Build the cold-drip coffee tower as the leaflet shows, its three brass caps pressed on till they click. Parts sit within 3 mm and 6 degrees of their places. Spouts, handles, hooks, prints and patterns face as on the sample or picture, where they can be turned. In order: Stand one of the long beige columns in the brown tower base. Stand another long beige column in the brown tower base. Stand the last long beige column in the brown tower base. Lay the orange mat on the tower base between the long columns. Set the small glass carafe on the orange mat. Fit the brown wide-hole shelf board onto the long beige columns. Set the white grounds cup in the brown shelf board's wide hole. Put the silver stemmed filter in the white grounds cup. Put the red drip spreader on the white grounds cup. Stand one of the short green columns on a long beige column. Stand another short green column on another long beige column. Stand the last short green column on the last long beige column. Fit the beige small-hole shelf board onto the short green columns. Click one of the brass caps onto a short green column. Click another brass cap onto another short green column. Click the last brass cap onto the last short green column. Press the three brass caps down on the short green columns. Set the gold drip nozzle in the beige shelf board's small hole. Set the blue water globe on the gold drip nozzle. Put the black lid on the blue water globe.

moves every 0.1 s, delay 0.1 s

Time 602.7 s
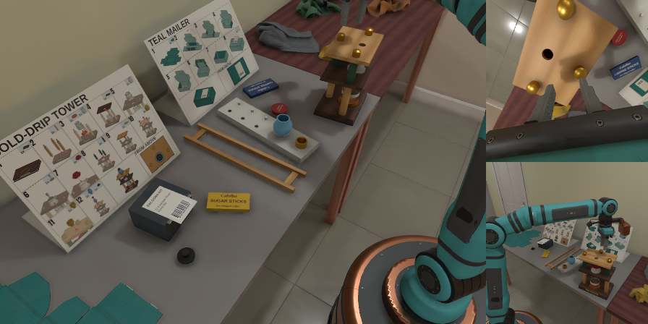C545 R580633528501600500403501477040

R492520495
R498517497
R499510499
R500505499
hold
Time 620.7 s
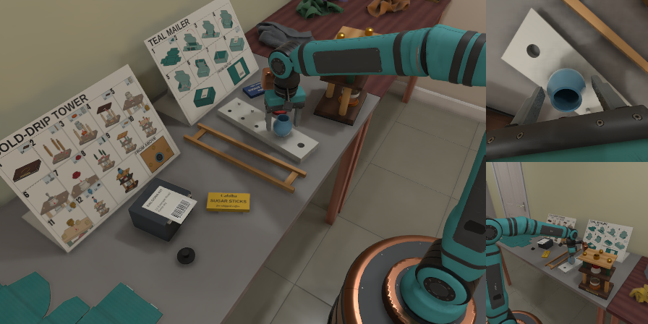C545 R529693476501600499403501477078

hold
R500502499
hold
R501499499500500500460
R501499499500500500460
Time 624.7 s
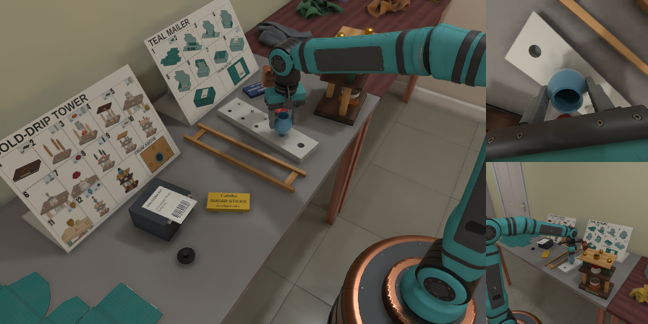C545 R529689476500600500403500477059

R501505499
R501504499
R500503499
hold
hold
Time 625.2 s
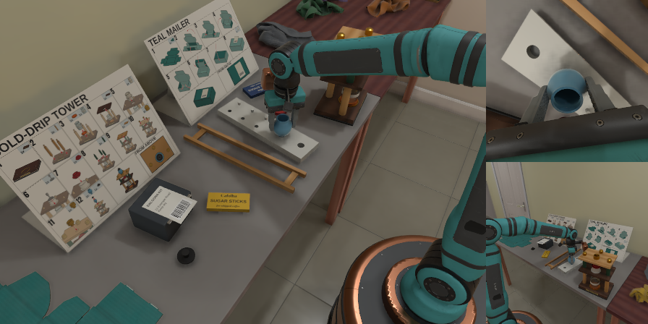C545 R529692476500600500403500477059

hold
R501499499500500500513
R501500499
hold
R501501500
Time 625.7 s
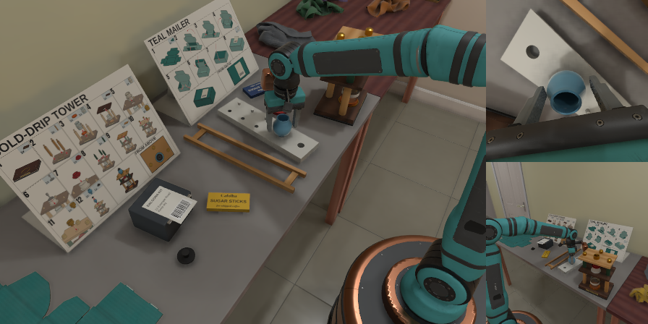C545 R529692476501600500403501477072

R501502500
R501503500
R501505500
R501505500
R500504500
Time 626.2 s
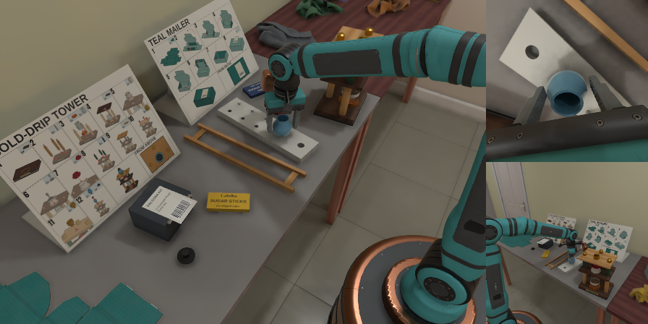C545 R529694476501600500403501477072

hold
hold
R501499499500500500460
R501499499500500500460
R501499499500500500460
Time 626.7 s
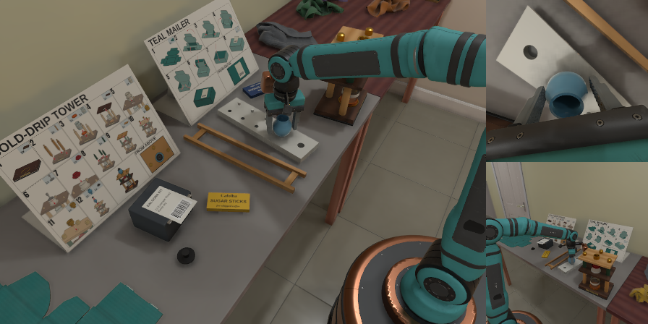C545 R529695476501600500403501477059

R501499500500500500490
R501498500500500500490
R501492500500500500490
R500484499
R500475499
R500472499
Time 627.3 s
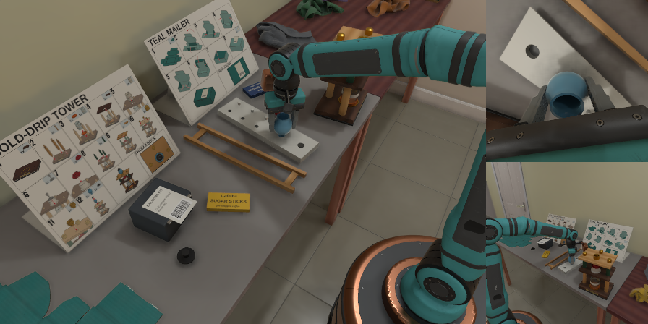C545 R529692476501600500403501477059

R501478499
R501486500
R501494499
hold
hold
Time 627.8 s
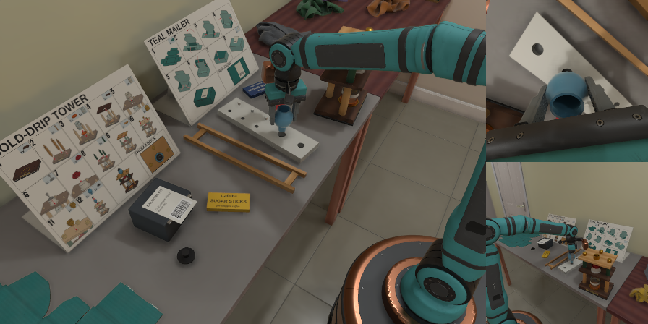C545 R529686476501600500403501477059

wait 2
R503493501
R506486503
R512472508
R518459512
R524447517
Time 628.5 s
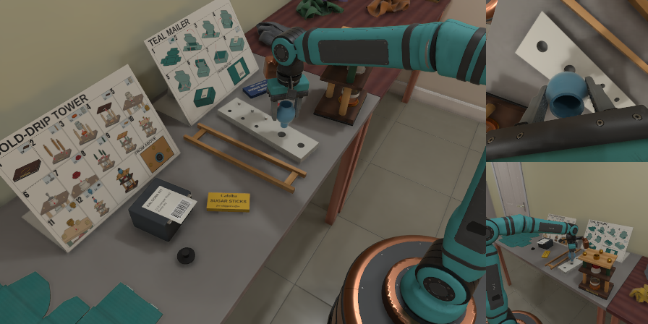C545 R532679478501600500403500477059

R529440520
R532436522
R534435522500500500500
R535436523
R536437524500500500500
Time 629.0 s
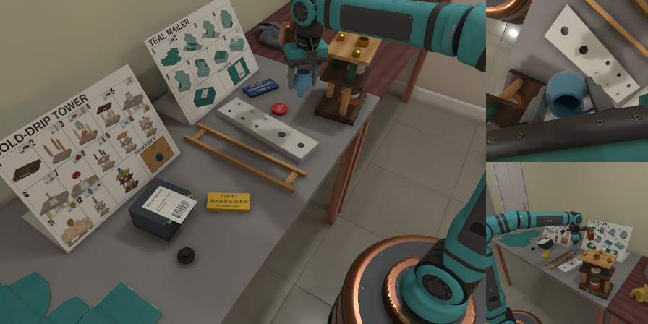C545 R543657486500600500403500477059

R538438526
R540440527
R543444529
R547450532
R553462536500500500500
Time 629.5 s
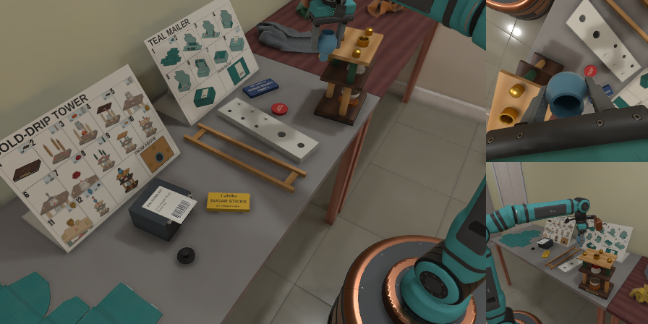C545 R561631498500600499403500478059

R557473539
R560484541
R559491540
R552499535501500500500
R541505527
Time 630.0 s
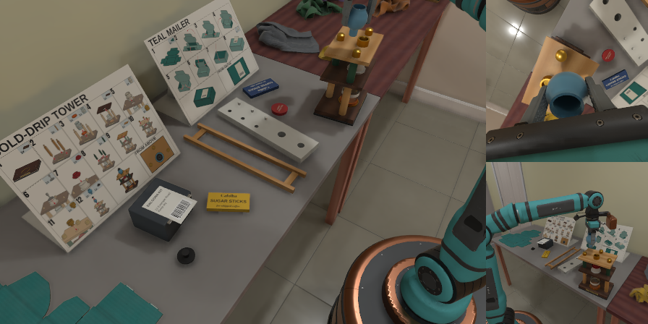C545 R584624514499600499403499478059

R527510517
R515513509
R507510503
hold
hold
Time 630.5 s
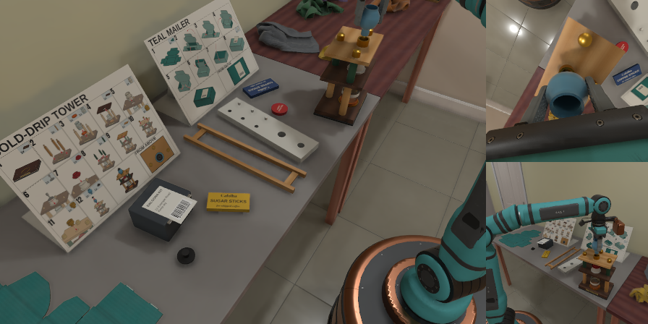C545 R591628519499600500403499478059

hold
hold
hold
hold
R499499498
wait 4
R501499498
R501501498500500499500
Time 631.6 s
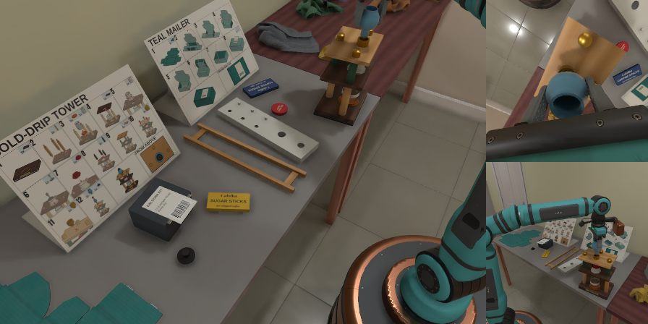C545 R590629519499600500403499478059

R501504499
R500505499
R500506499
R500506498
R500506498
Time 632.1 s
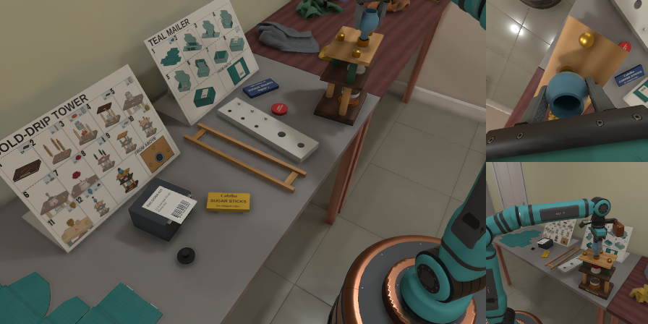C545 R591631519500600500403500478059

R500506498
R500506498
R500507498
R500509499
R500509498
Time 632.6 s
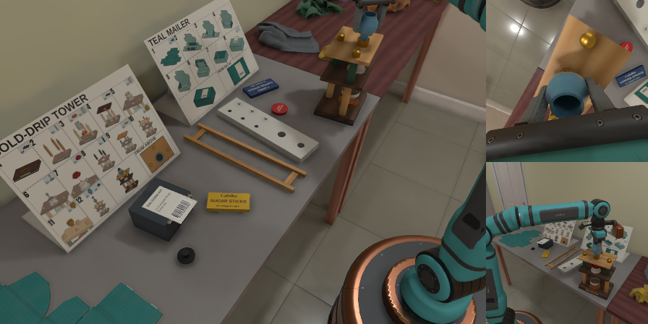C545 R591633519500600500403500478059

R500509498
R500509498
R500508498
hold
hold
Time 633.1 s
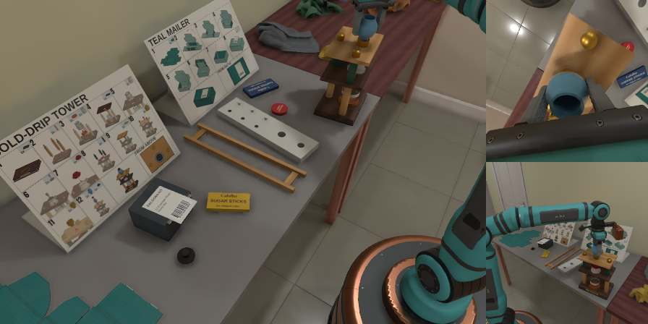C545 R591635519500600500403500478059

hold
R500502499
R500499499
hold
R500498498500500500517
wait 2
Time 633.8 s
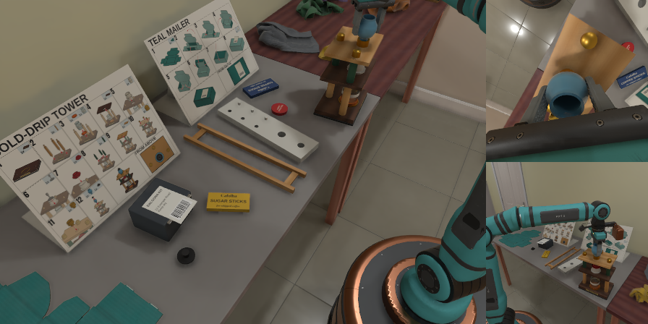C545 R591635519500600500403500478065

hold
hold
R500493499
R500485499
R500474499
R500466499
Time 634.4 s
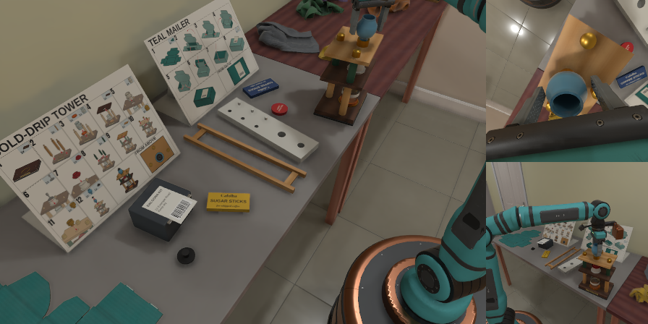C545 R590634519500600500403500478076

R500463497
R497464495
R490469485
R481475474500500500462
R472483459
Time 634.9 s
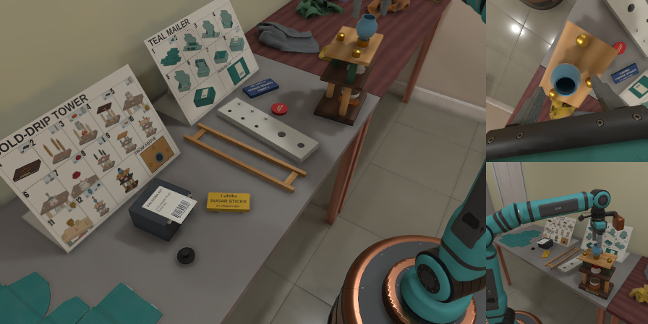C545 R589621518500600500403500478076

R464491448501500500500
R460499441
R458505438502500501500
R459511437
R459515437502501501500
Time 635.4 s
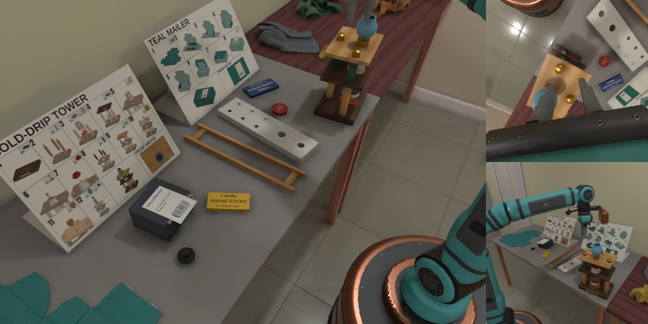C545 R575617499501600501403501478038

R460518438502500501500
R460519438502500501500
R460521439502500502500
R460522439502500502500
R460523440502500502500
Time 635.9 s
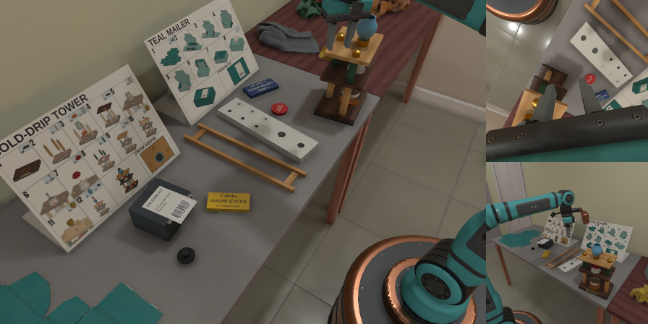C545 R557626472500600505402501478038

R459524440502500501500
R459525440502500501500
R459525441502500501500
R459525441502500502500
R458526442502500502500
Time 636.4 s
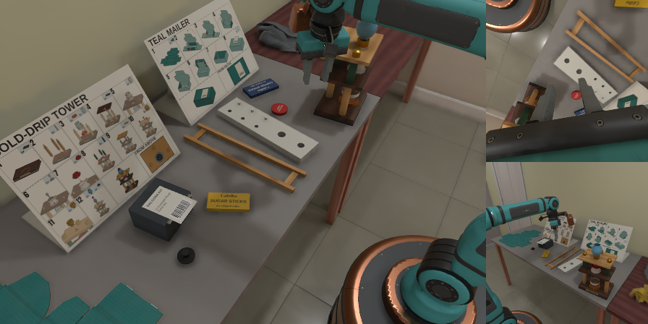C545 R542634451499600508403501478038

R457526442502500502500
R457527443502500501500
R456527444502500501500
R456527445502500501500
R454527445502500502500
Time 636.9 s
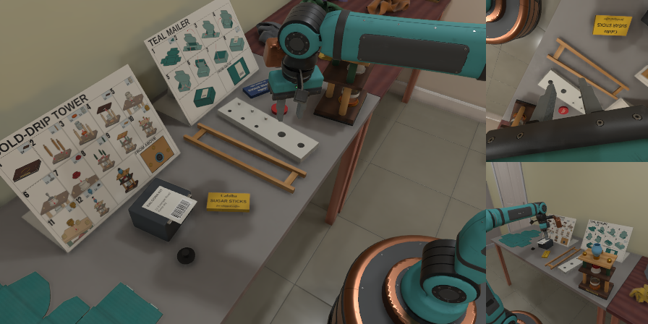C545 R523646426498599512402501478038

R454527446
R452528447502500502500
R452528448
R451528449502500501500
R450528450502500501500
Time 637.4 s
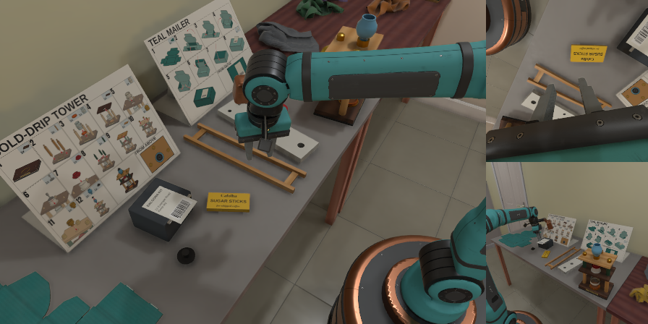C545 R506656407496599515402500478038

R449529451502500501500
R449530452502500501500
R450532454
R450534456501500501500
R451537458501500501500
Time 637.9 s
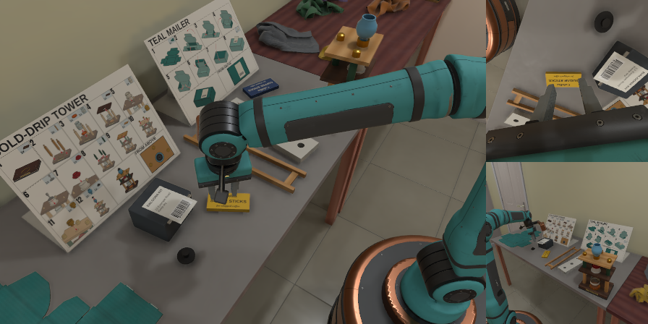C545 R483670386496598519402500478038

R453540460501500501500
R460543466501500501500
R468543473
R480537483
R489527491
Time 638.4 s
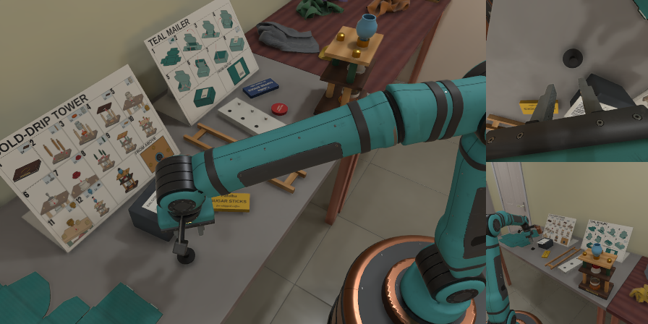C545 R465687372495598520402500478038

R496515496
hold
hold
hold
hold
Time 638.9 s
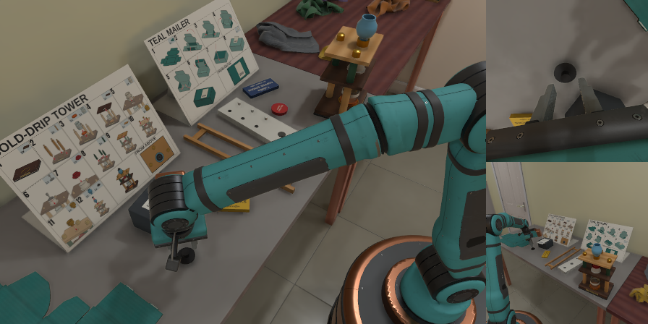C545 R463692370495598520402500478038

hold
hold
R502499502
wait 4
R502501501
R502505501
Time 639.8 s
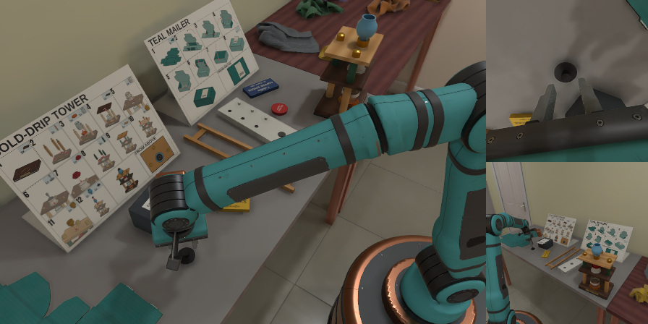C545 R464693371495598520402500478038

R502510501
R501514501501499500500
R501515500
R501513500
R501510500500500500500
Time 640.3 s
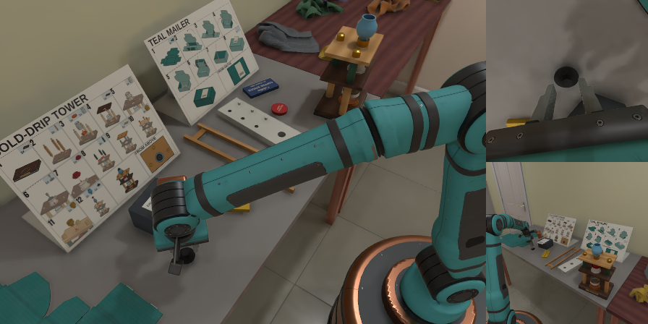C545 R464698371495598521403500477038

R501506500
hold
hold
R502499501500500500495
hold
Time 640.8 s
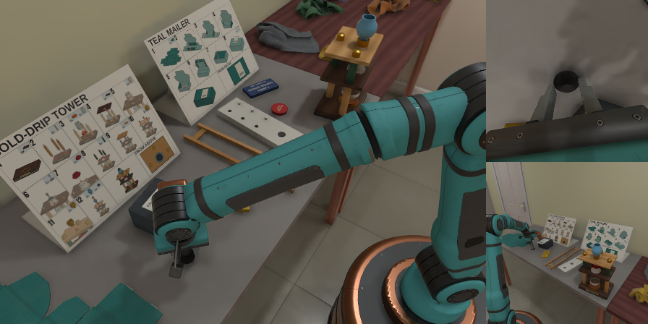C545 R464700371495598521403500477033

R501499501500500500495
R501499500
R501498500500500501495
hold
R501498500500500500495
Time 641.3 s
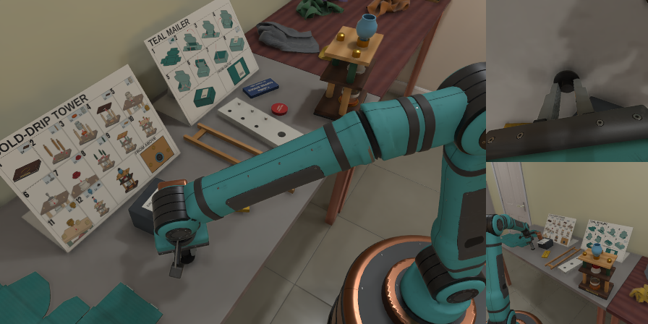C545 R464700371495598521403500477023

hold
R501499500500500500495
hold
R502498500
R501493500
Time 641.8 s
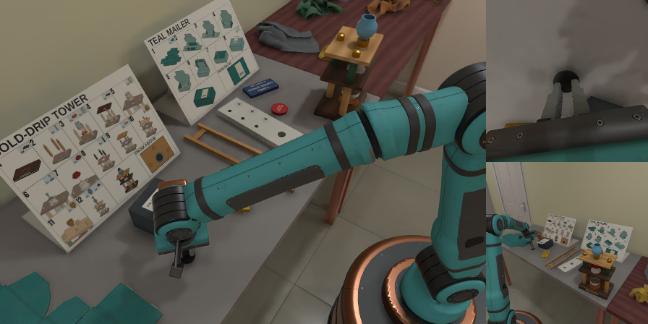C545 R464700371495598521403500477017

R502485501500500500495
R504470502
R507456505500500500504
R515444511
R523439518
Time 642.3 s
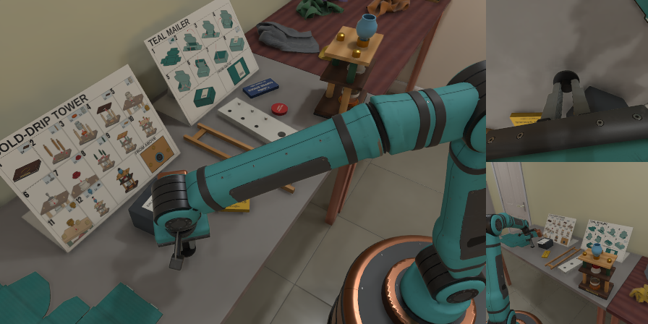C545 R465691372495598521403500477016

R533441526
R540446532
R546454537
R550460540
R552466544
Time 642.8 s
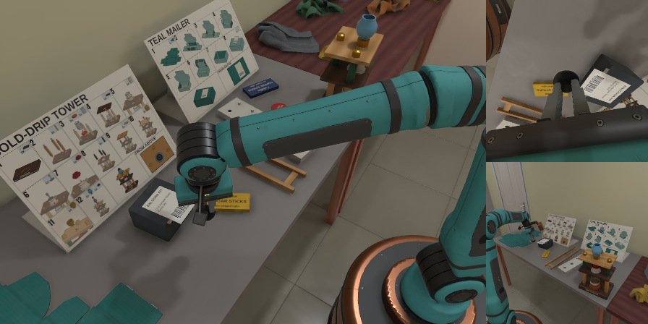C545 R479669383495598520403500477016

R553470546
R553473548
R553475549
R552476550
R552477551
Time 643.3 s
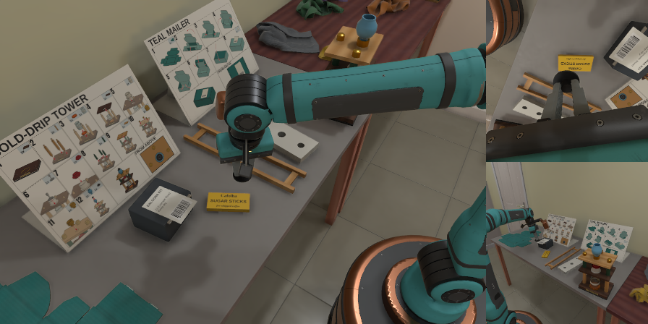C545 R502657404495598520403500477016

R550476552
R549475553
R547474554
R546473555
R544472556
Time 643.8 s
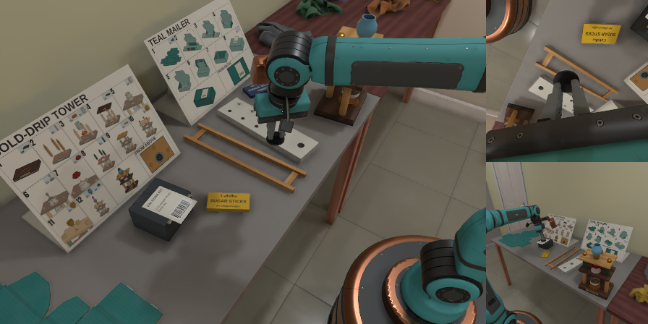C545 R521648425495598520403499477016

R543471557
R541471557
R541471557
R540471557
R540470558
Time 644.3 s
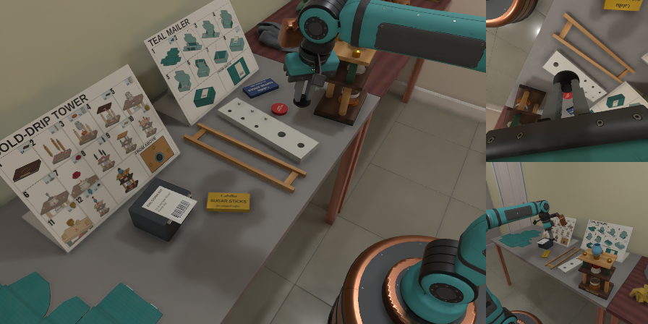C545 R538637447495598520403499477016

R539471559
R539471560
R539472560
R539473560
R540474559
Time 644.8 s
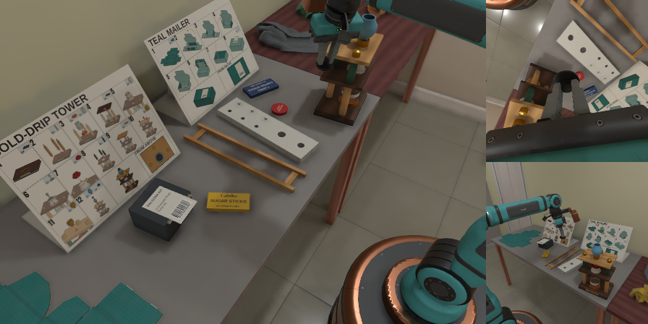C545 R554626471495598520403499477016

R541475559
R542477560
R543479560
R544481560
R544483559
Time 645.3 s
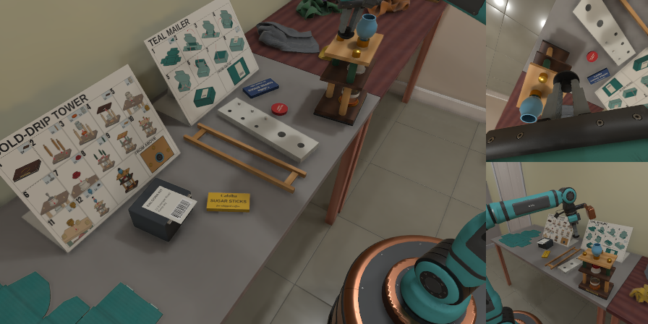C545 R571617494495598520403499477016

R545486559
R545489558
R540495551
R533501541
R522506527
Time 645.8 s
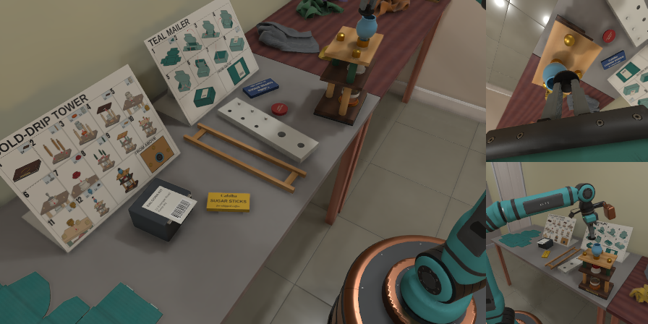C545 R586613514495598520403499477016

R513509514
R506507505
hold
hold
hold
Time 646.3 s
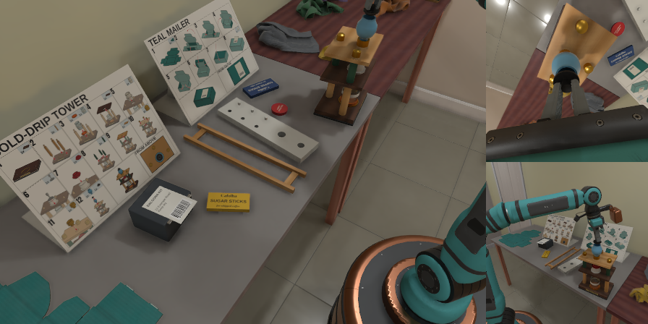C545 R591616520495598520403500477016

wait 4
R499499497
hold
hold
R500498498
hold
hold
R500499498
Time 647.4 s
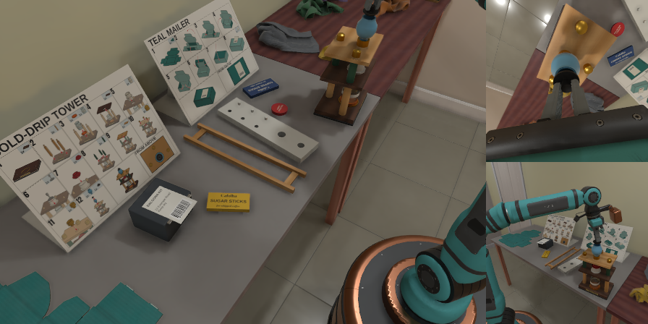C545 R590616519495598520403500477016

R500502498
R500504498
R500505499
R501505499
R501504499
R501504498
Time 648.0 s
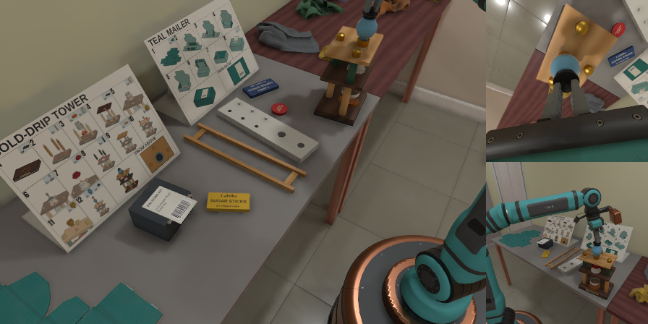C545 R590619519495598520403500477016

R500504498
R500504498
hold
hold
hold
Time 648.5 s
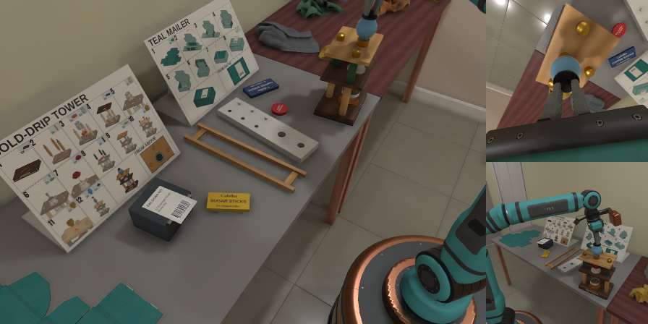C545 R590620519495598521403500477016

R500499499500500500518
hold
hold
hold
hold
R500493498
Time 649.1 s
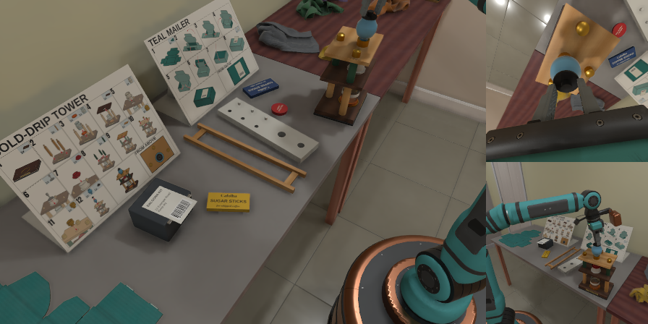C545 R590621519495598520403500477034

R501487498
R502476494
R504466488500500500540
R508457476500500500540
R512452465500500500533
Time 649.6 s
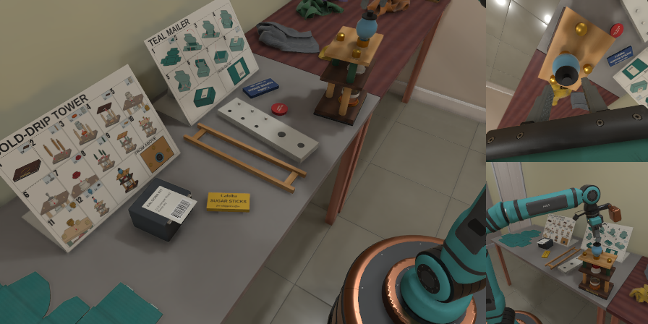C545 R591611517495598520403500478069

R515451456
R516453453
R515463456
R513475462
R510490473
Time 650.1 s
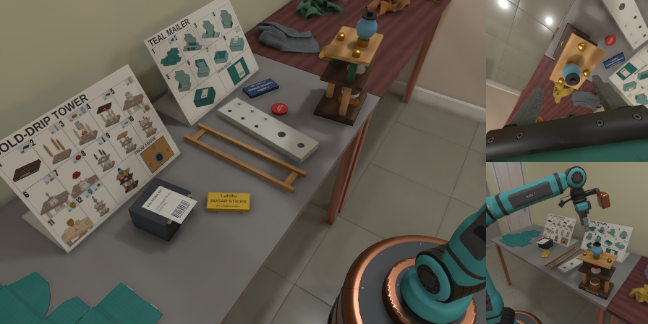C545 R597595500495598521403500478080

R506500483
R503504491
hold
hold
hold
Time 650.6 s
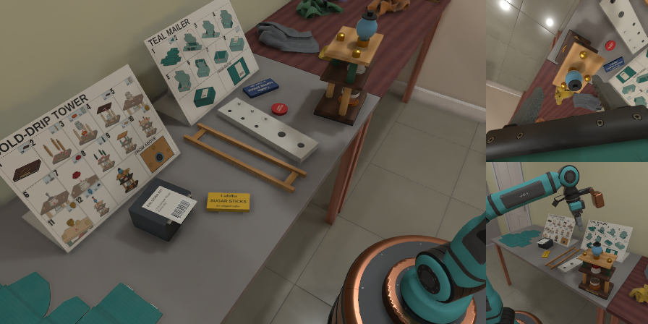C545 R598595496495598520403500478080

hold
hold
hold
hold
hold
